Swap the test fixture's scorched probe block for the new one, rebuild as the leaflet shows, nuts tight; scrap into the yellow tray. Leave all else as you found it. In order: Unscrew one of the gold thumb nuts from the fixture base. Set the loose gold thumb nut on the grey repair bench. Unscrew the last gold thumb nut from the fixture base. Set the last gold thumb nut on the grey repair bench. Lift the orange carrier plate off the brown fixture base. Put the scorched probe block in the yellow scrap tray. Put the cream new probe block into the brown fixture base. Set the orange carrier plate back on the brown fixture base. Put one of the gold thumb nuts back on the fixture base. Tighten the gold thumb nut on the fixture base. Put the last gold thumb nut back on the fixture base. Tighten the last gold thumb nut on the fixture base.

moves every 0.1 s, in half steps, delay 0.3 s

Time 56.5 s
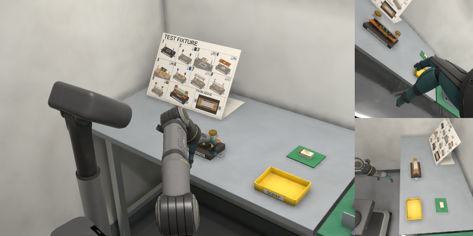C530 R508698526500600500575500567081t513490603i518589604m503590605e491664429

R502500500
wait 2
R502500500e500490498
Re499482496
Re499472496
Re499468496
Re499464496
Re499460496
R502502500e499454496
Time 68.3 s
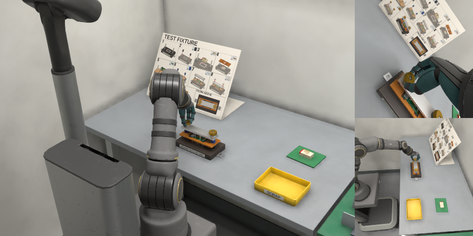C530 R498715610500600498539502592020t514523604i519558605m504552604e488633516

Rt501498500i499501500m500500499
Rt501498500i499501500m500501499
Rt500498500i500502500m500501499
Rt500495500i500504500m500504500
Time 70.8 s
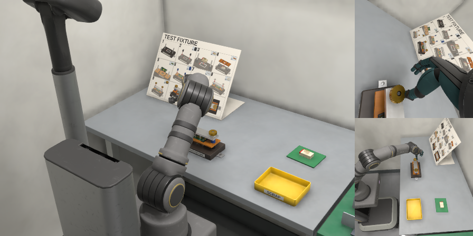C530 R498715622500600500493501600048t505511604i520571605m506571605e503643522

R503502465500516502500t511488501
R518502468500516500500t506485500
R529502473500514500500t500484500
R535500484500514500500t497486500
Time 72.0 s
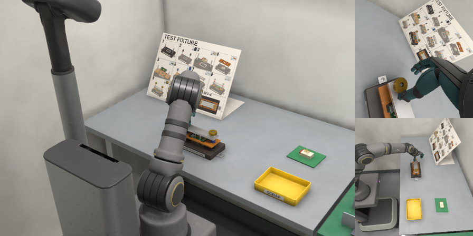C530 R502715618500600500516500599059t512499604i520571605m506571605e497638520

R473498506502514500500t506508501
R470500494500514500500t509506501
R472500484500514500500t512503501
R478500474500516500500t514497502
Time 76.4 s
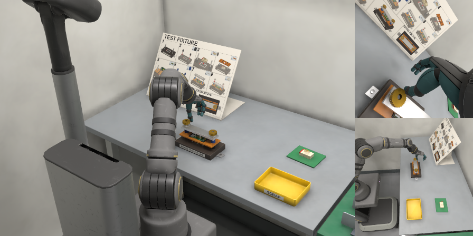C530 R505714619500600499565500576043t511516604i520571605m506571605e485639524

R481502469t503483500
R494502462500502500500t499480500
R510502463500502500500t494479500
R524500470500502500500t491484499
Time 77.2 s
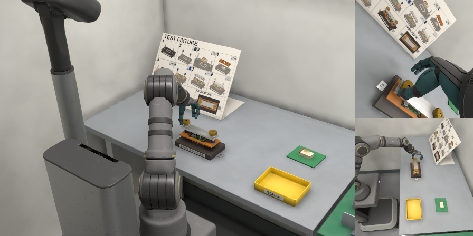C530 R501714614500600500567500574060t515499604i520571605m506571605e482636520

R518498525500502500500t502509501
R504498530t503509500
R492498530t504509500
R481498525500502500500t506508500
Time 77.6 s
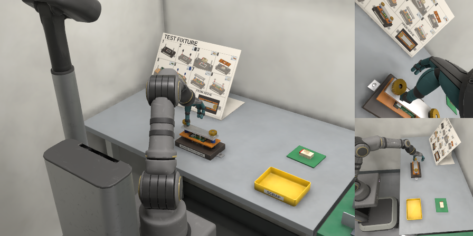C530 R506714614500600500567500574058t510501604i520571605m506571605e484636521

R471500517t508505501
R466500505t510502501
R466500493500502502500t510497501
R471502482t508493501
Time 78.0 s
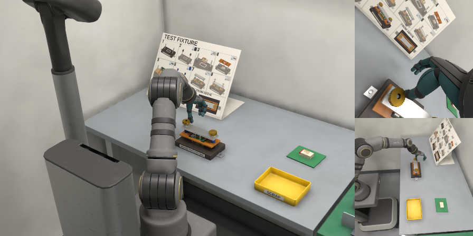C530 R506714619500600500568500573046t507512603i520571605m506571605e484640525

R482502471500504500500t505488501
R495502466t500485501
R509502465t495484501
R520502471t494486500
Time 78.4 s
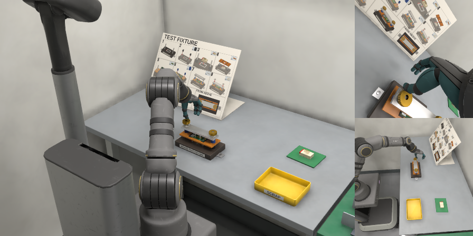C530 R501714619500600500569500573038t518520603i520571605m506571605e482639524

R530500479500502500500t489491500
R535498490t488497500
R536498505t490502500
R528500516t492506500
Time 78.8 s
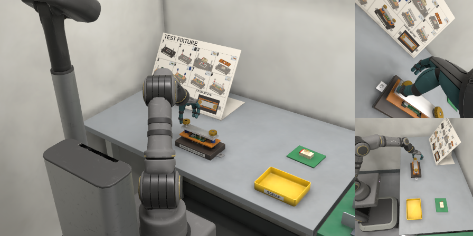C530 R501714615500600500570500572055t523504604i520571605m506571605e481636521

R518500525500502500500t496508500
R506500527t499509500
R494498528t502509500
R483498524t504507500
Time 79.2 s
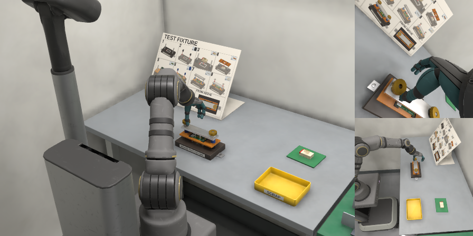C530 R506714615500600500570500571058t508500604i520571605m506571605e483637522

R473498518t507505501
R468500505500502500500t508501501
R468500493t508497501
R471502480500502500500t506492501
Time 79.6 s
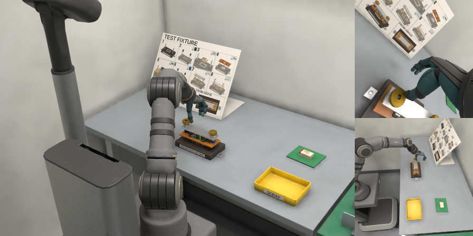C530 R506714619500600500571500571046t506512603i520571605m506571605e483640525

R481502469500502500500t503489501
R496502464500502500500t498487501
R509502465t494488500
R522500471500502500500t492492500
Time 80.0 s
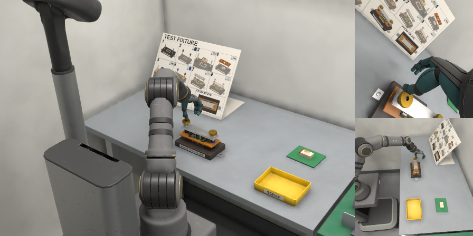C530 R501713619500600500571500570040t517518604i520571605m506571605e482639525

R531500481t491498500
R535500492500502500500t493503500
R532500505500502500500t496505500
R526500515t498506500
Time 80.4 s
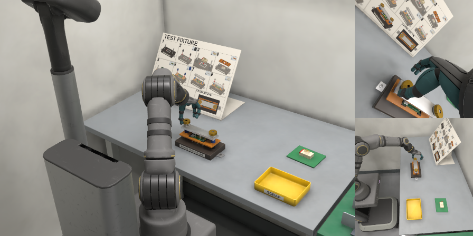C530 R501714614500600500572500570057t517501604i520571605m506571605e481637521

R517498523500502500500t501506500
R506498527t502506500
R496500528500502500500t504505500
R483500524
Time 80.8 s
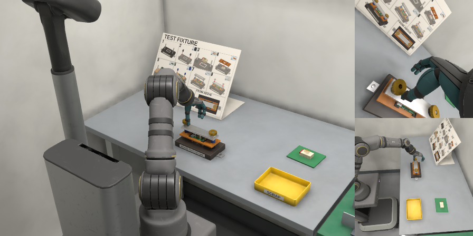C530 R506714614500600500573500569055t508503604i520571605m506571605e482637522

R475500516500502500500t506500501
R468498505t506497501
R470500492500502500500t505494501
R473500481t502491500
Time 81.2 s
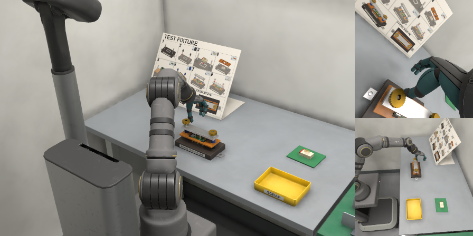C530 R506714619500600500573500568045t510514604i520571605m506571605e483640525

R482500471500502500500t499488500
R496500464500502500500t495488500
R502500463500502500500t494503500i500495500m500496500
R492498461t493501500m500495500
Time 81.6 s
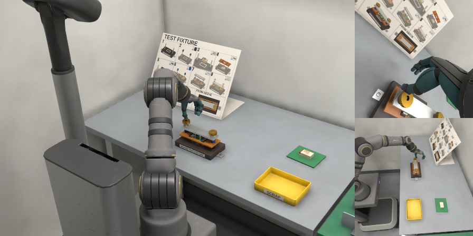C530 R501713619500600500574500568043t519515604i520571605m506571605e481640525

R482498465t495502500i500495500
R482498475i500495500m500495500
Rt499502500i500499500m499500500
R497498495t500509500i500498500m500498500
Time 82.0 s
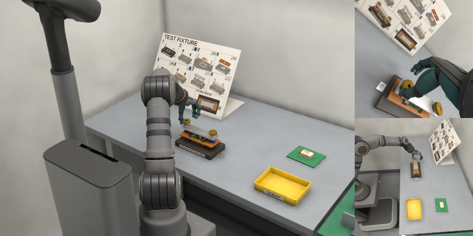C530 R499713613500600500574500567048t514507605i520567605m506567605e479636520

Rt500504500i500497500m500497500
Rt500505500i500495500m500496500
Rt500505500i500495500m500496500
Ri500495500m500496500
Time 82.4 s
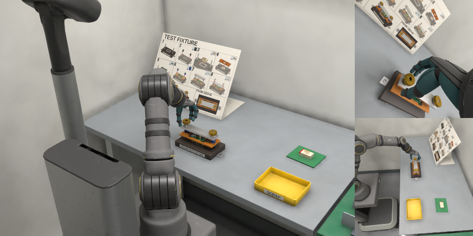C530 R497713611500600500574500567042t513510605i520564605m505565605e479635519

Rt500505500i500495500m500496500
Rt500505500i500495500m500496500
Rt500505500i500501500m500496500
Rt500505500i500501500m500496501
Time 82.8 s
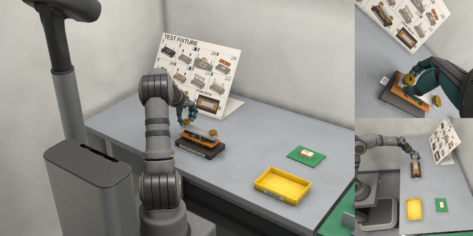C530 R497713611500600500574500567032t513515605i520559605m505561605e479635519

Rt500505500m500496501
Rt500501500i500498500m501500500
Rt500507498i500495499m500497498
Rt501514496i499492498m500494497
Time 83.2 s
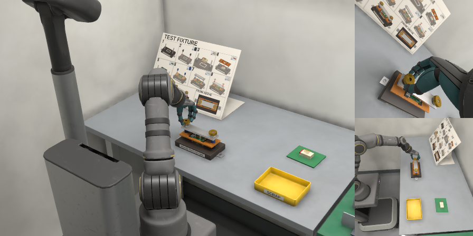C530 R497713611500600500574500567025t513519605i520558606m505556605e479635519

Rt501520494i499490497m499491496
hold
Ri499490497m499491496
Rt503519495
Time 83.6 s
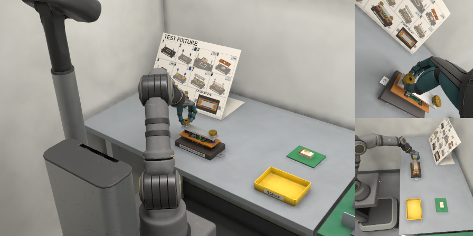C530 R497713611500600500574500567022t513521604i520557605m506555605e479635519

Rm500491497
hold
hold
R502498500500484500500
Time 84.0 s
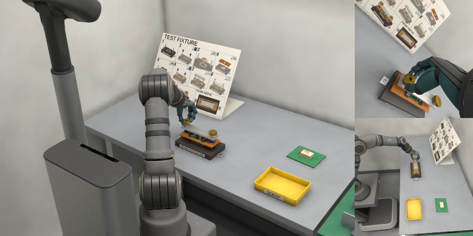C530 R497713611500600500574500567021t512522604i521556605m505554604e479635519

R502496500500464500500
R502496498500430500500
R502498498500402500500
R502496498500400500500
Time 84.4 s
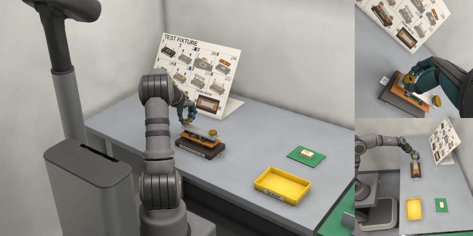C530 R497713611500600500574500568021t513522605i521556605m506554605e479634519

R502492500502416500500
R500486500502434502500
R502480500502446502500
R512470508500462502500
